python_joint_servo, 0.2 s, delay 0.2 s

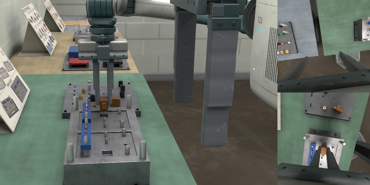R joints 94 33 -88 114 -86 92 -9, 533 -120 90, 0 -1 -100, -100 0 0, 21. L joints 126 76 -95 108 -72 116 -145, 446 505 278, 0 0 -100, 0 -100 0, 128. Torso joints 665. Base. Camera 570 937 435, -12 -95 -29, -99 12 1
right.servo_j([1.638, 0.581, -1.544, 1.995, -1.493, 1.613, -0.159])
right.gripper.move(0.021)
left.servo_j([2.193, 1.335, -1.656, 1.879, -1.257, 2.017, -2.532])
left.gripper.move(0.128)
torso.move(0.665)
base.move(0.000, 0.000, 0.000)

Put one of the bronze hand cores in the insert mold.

right.servo_j([1.624, 0.575, -1.547, 1.999, -1.513, 1.598, -0.138])
right.gripper.move(0.000)
left.servo_j([2.192, 1.336, -1.656, 1.880, -1.258, 2.016, -2.533])
